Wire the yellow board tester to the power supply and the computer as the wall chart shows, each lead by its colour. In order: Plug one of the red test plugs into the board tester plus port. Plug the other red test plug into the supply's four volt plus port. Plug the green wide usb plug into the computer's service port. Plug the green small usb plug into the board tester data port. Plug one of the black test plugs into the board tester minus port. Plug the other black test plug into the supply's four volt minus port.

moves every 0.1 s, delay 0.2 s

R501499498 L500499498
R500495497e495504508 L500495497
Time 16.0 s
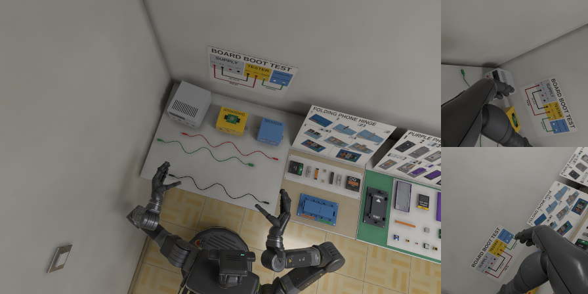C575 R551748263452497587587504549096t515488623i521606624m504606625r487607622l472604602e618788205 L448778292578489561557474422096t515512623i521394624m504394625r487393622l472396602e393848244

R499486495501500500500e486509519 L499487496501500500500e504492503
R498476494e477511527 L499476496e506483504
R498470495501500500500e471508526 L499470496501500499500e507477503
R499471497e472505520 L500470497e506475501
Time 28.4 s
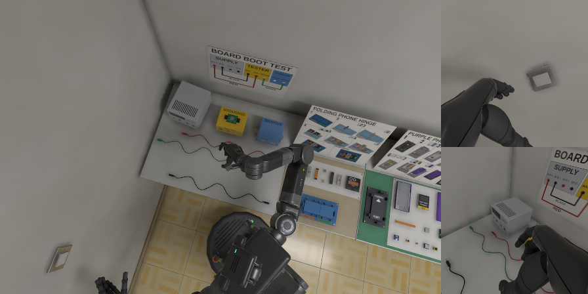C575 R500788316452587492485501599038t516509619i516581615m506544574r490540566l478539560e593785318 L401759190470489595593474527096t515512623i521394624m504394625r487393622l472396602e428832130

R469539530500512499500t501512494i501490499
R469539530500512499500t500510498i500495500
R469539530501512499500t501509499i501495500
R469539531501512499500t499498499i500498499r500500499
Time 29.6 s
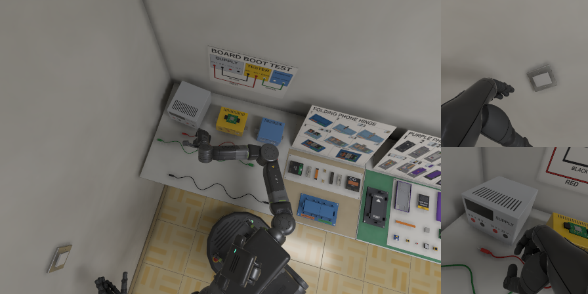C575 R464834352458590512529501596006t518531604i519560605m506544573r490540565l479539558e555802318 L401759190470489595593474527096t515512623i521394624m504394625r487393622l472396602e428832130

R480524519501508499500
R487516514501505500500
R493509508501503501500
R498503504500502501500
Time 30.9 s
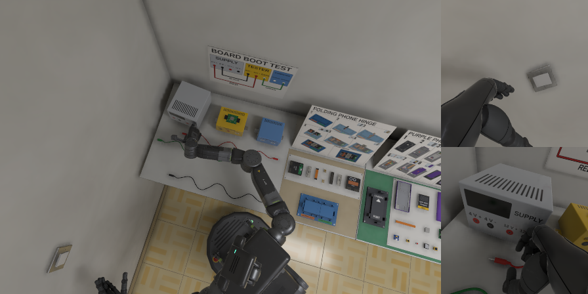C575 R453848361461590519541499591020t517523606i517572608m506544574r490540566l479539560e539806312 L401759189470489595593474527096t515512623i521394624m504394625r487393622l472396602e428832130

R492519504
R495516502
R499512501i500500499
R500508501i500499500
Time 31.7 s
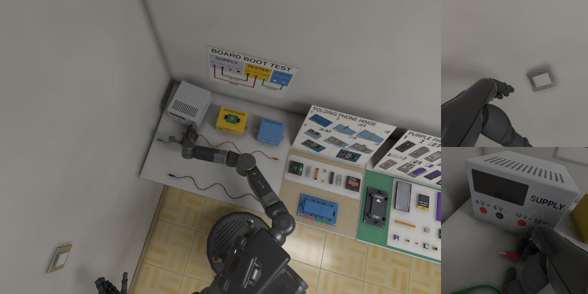C575 R449856362461590517540500592020t517523605i517573606m506544574r490540566l479539560e534809309 L401759189470489595593474527096t515512623i521394624m504394625r487393622l472396602e428832130

Rt500508499i501493498m500500497r500500497l501500497
Rt499502501i500498501m500500497r500500497
Rt499497502i500501502m500500497r500500497l500500498
Rt498495502i499503502m500500497r500500497l500500498
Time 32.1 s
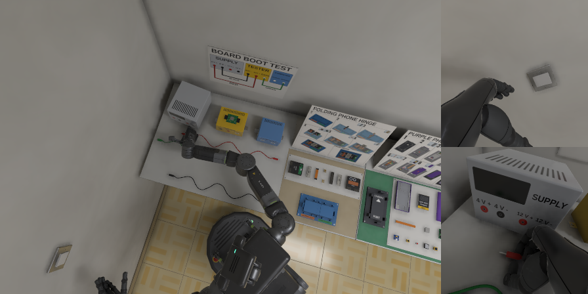C575 R449857362461591517540500592006t519533603i518563604m506544570r490540562l479539556e534809309 L401759190470489595593474527096t515512623i521394624m504394625r487393622l472396602e428832130

Rt499501502i500500502m500500497l500501498
R503501501m500500497r500501497l500501498
R503499502500499500500t499501501m500500497l500501498
R503499504i500499501m500501498
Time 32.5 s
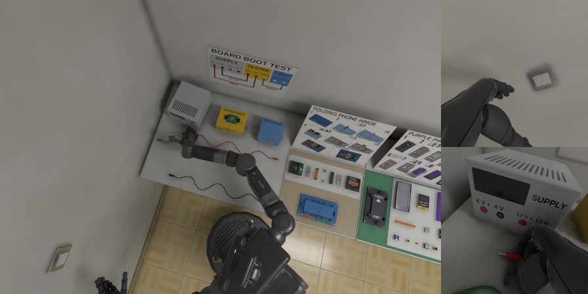C575 R449857362461591517540500592006t519533605i518563606m506544566r490540559l479540553e534809309 L401759190470489595593474527096t515512623i521394624m504394625r487393622l472396602e428832130

Rt499498501m500501500r500502500
Ri499501501m500500502r500501501l500500501
R502499500m500499503r500500502l500500502
Rt500508498i501496498m500499503r500499503l501499503
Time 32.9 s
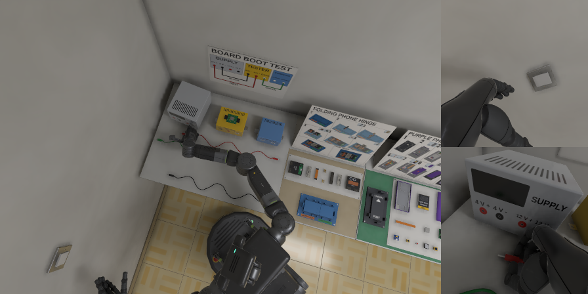C575 R449857363461591517539500592006t518532605i518562606m506544565r490542558l478541552e534809309 L401759190470489595593474527096t515512623i521394624m504394625r487393622l472396602e428832130

Rt501516493i502488494r500500501l501500501
Rt502522489i504482490m500501499r499501499l500500499
R501499500t502515492i503486493m500500497r499501498l500501498
Rt501511494i502489495m500500497r500501497l500501498
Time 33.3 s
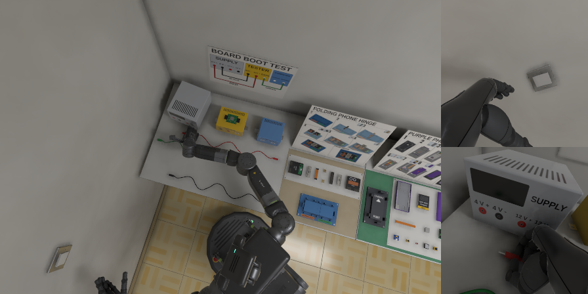C575 R450857363461591517539500592000t518538604i518559605m506544567r490542560l479540554e535809309 L401759190470489595593474527096t515512623i521394624m504394625r487393622l472396602e428832130

Rt500506497i501493497m500500497l500501498
Rt500505497r500501498l500501498
Ri501494497m500501498
Rt501508495i502492495
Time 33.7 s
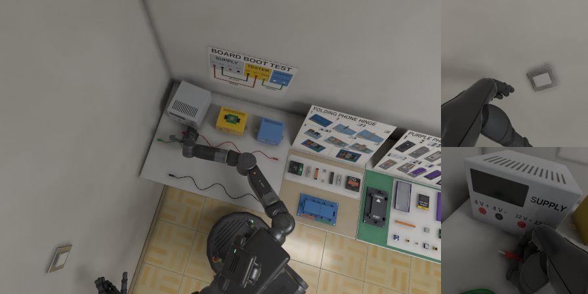C575 R450857363461591517539500592000t518538605i518559606m506544564r490543557l478542551e535809309 L401759190470489595593474527096t515512623i521394624m504394625r487393622l472396602e428832130

R501499500t501511493i502489494
R501497500t501510494i502490494
R501494499t500506497i501494497r500501499
R502489498500501500500
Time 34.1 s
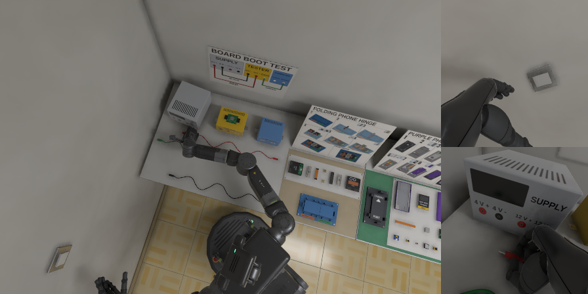C575 R450857363461591517539500592000t519539604i518559606m506545562r490543556l478542551e535809309 L401759190470489595593474527096t515512623i521394624m504394625r487393622l472396602e428832130

R504485496500503500500
R508484490500507501500t500508496i501492496
R512484484500511501500
R516484477501516501500
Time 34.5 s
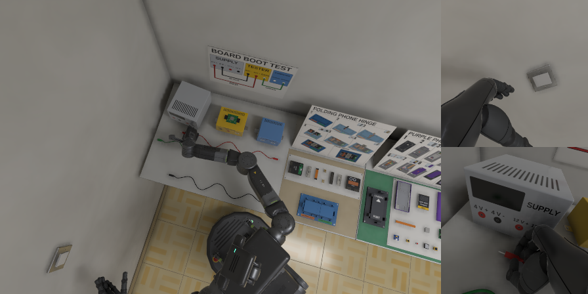C575 R451852361462591518543500590000t518539605i518559606m506545562r490544556l478542551e535807310 L401759190470489595593474527096t515512623i521394624m504394625r487393622l472396602e428832130

R518485473501519500500t501510495i502489495e498488501
R519486470501521500500t501512493i502487493e496481501
R520486470501522500500t501515492i503486492e494477500
R522487472501522500500t502517490i503484490e493479499
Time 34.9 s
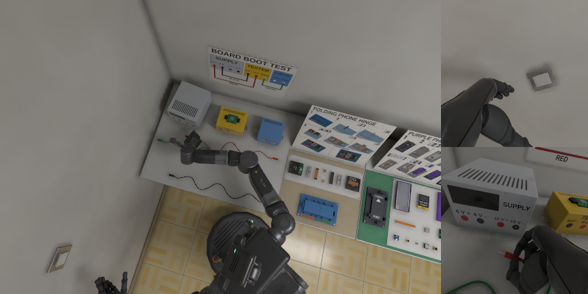C575 R457847352466590528563499578000t518538605i519559607m506545562r490544556l478542551e536803311 L401759190470489595593474527096t515512623i521394624m504394625r487393622l472396602e428832130

R523489476501522500500t502519488i503482488e495480499
R527493483501521500500t502519487i504481487e498481500
R531498490501522500500t503520486i505480486e502483502
R535501498501522500500e506484503
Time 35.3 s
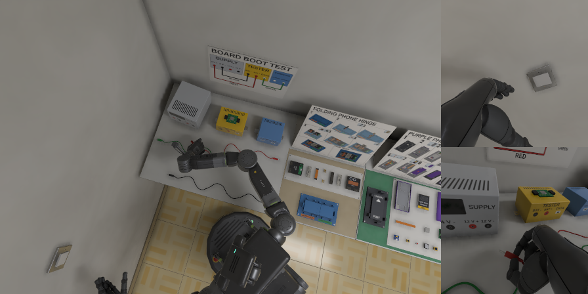C575 R466843343475589538582499557000t518539605i518559607m506545562r490544556l478542551e534796311 L401759190470489595593474527096t515512623i521394624m504394625r487393622l472396602e428832130

R537505502500522500500e508486504
R537504504500522501500e509486504
R537505504501521501500e509487504
R537505504501521500500e509487503
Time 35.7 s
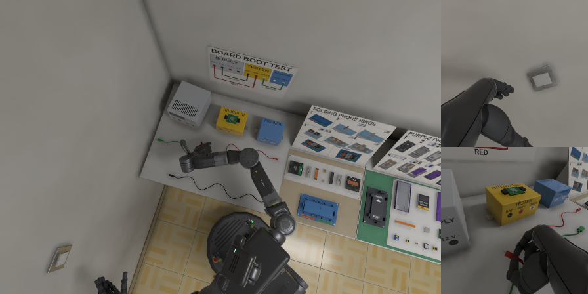C575 R479844343486588545595499532000t518539605i518559607m506545562r490544556l478542551e537790313 L401759190470489595593474527096t515512623i521394624m504394625r487393622l472396602e428832130

R536505504501521500500e510488503
R537505504501522500500t502518489i504482488e510488503
R537505504501521501500t502519488i504481487e510487503
R536504505501521501500t502517489i504483488e509485502
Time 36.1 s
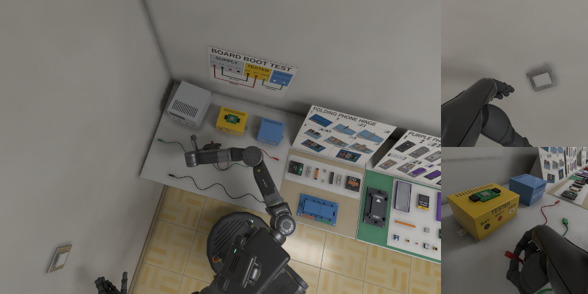C575 R494846345499587549600499504000t518539605i518559607m506545562r490544556l478542551e541785314 L401759190470489595593474527096t515512623i521394624m504394625r487393622l472396602e428832130

R533504506500519501500t502519488i504481487e509488502
R527503508500515500500t502520487i504480486e507494502
R520502511500510500500t502516490i504483489
R513500510500506500500t501511493i503487492m500501499r500500499l500500499
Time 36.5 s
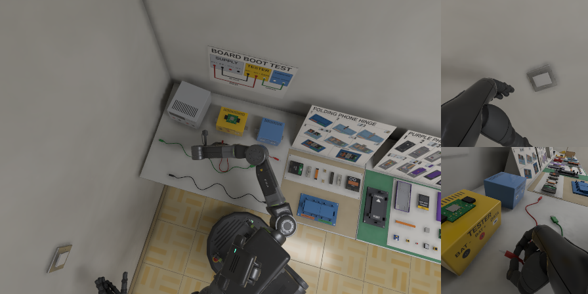C575 R506848347510587549598500479000t518540606i519559607m506545562r490544556l478542551e545781315 L401759190470489595593474527096t515512623i521394624m504394625r487393622l472396602e428832130

R507500508t500508495i502490494
hold
Rm500500501r499500500l500500501
hold
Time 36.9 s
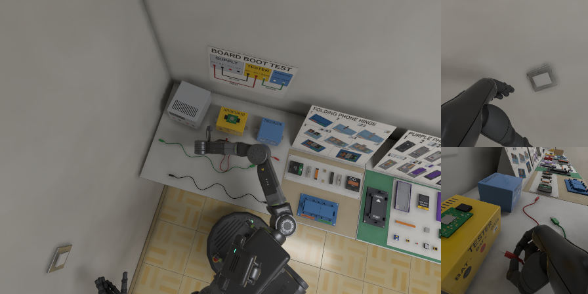C575 R510849351513587548597500474000t518539606i518559607m506546561r490543555l478542550e547781316 L401759190470489595593474527096t515512623i521394624m504394625r487393622l472396602e428832130

hold
R501499502498500501500
R501498504495500501500
R501497508491500503500
R502496510489500503500
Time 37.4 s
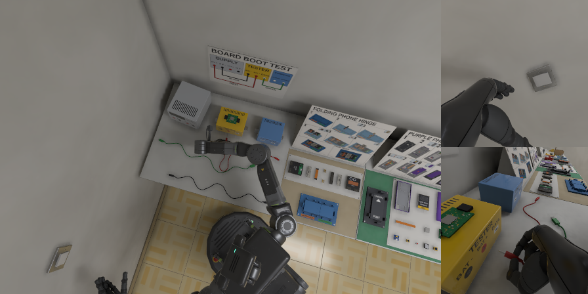C575 R509849351512587547597500474000t518539606i518559607m506546563r489543555l477542551e547781316 L401759190470489595593474527096t515512623i521394624m504394625r487393622l472396602e428832130

R502496511490500503500
R502497510492500502500
R502498507
R502498505498500501500
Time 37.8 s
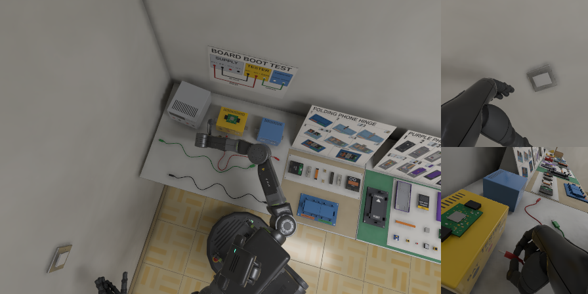C575 R509848354510593535597500474000t518539606i518558607m506546563r489543555l477542551e547782316 L401759190470489595593474527096t515512623i521394624m504394625r487393622l472396602e428832130

hold
hold
hold
hold
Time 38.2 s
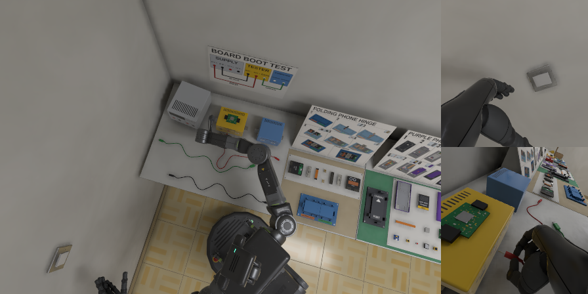C575 R510848356509594532596500474000t518539606i518558607m506546563r489543555l477542551e547782316 L401759190470489595593474527096t515512623i521394624m504394625r487393622l472396602e428832130

hold
hold
hold
hold
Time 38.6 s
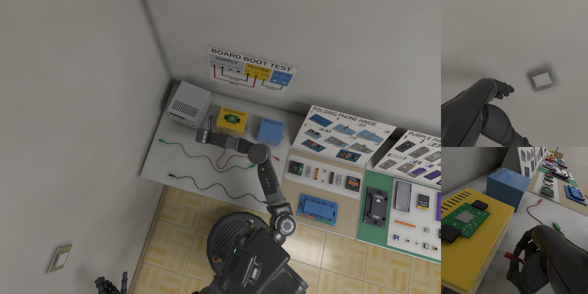C575 R510848356509594532597500474000t518539606i518558607m506546563r489543555l477542551e547782316 L401759190470489595593474527096t515512623i521394624m504394625r487393622l472396602e428832130

hold
hold
hold
R502499499
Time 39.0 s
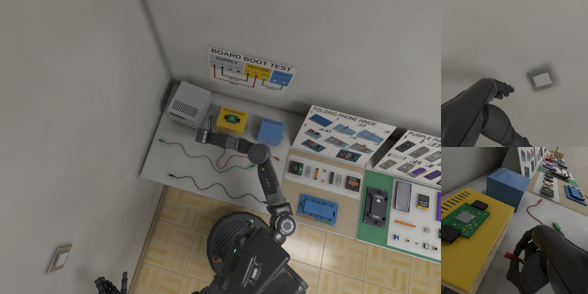C575 R510848356509594532597500474000t518539606i518558607m506546563r489543555l477542551e547782316 L401759190470489595593474527096t515512623i521394624m504394625r487393622l472396602e428832130

R502499498
R502499498499501500500
R502499499
R502499501
hold
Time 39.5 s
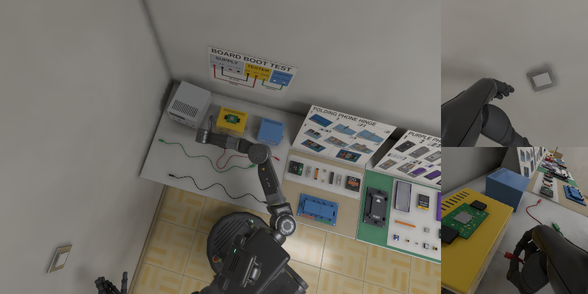C575 R510847356509595531596500473000t518539606i518558607m506546563r489543555l477542551e548782316 L401759190470489595593474527096t515512623i521394624m504394625r487393622l472396602e428832130

R502499501
hold
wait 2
R501499501
R501500503
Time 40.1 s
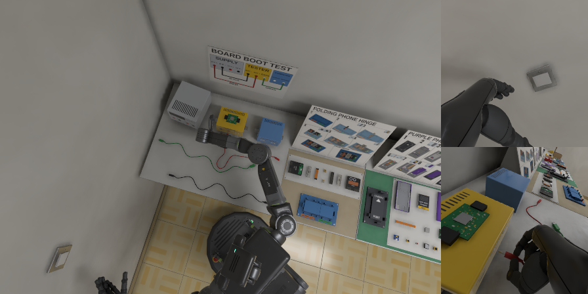C575 R510847356509595531596500473000t518539606i518559607m506546563r489543555l477542551e548782316 L401759190470489595593474527096t515512623i521394624m504394625r487393622l472396602e428832130

R501500504
R502500505
R503499505
R503499505
